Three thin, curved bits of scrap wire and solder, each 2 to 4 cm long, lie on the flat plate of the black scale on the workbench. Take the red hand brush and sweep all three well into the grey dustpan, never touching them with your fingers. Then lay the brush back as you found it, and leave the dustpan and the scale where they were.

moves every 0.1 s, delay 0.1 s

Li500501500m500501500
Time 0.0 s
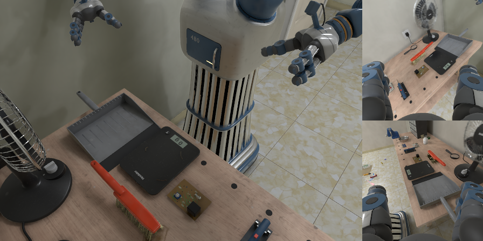C548 R427609445542543420410513459114t500428616i515570617m485570617e443528522 L555588373412539472482526595115t500572616i515429617m485429617e599504433

R500500499501499502500t500505500i500494500m500494500 L493502497499501498500t500495500i500506500m500506500
R498500497503498504500t500511500i500488500m500488500 L483505492497502494500t500488500i500512500m500512500
R496501494506498507500t500511500i500489500m500489500 L471508486495503490500t500488500i500511500m500511500
R494502491508497510500t500510499i500490499m500490499 L461511482493504487500t500489499i500511499m500511499
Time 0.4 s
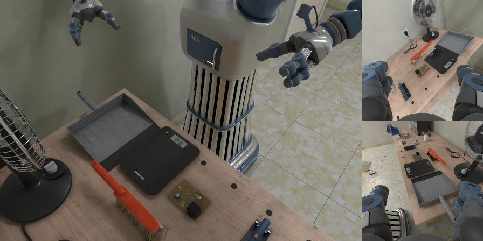C548 R426609444542547422410510458105t500435617i515562618m485562618e443527521 L550590371414544473486530594105t500565617i515438618m485438618e598504433

R493502489510496512500t500510499i500490499m500490499 L456512480493505486500t500490499i500511499m500511499
R493502488511495513500t500511500i500489500m500489500 L456512479493505485500t500489500i500511500m500511500
R493502488512495514500t500511500i500488500m500488500 L456512479492505484500t500488500i500512500m500512500
R493502488512495514500t500512500i500488500m500488500 L455513479492505485500i500507500m500507500
